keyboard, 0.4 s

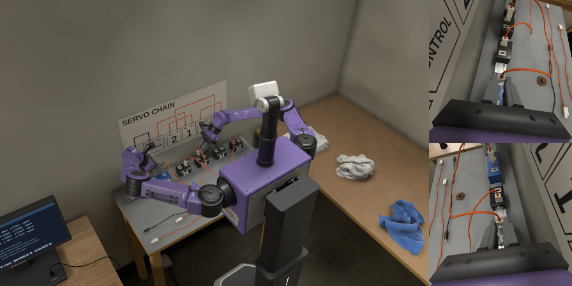R -78 1430 1511, -55 75 -37, -55 0 83, 16. L -275 1430 1382, 56 75 36, 55 -1 -84, 16. Base. Camera 1550, 0 67 74, 100 0 0

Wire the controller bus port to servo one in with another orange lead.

R> f17 s1 x16 L> a1 f17 x16
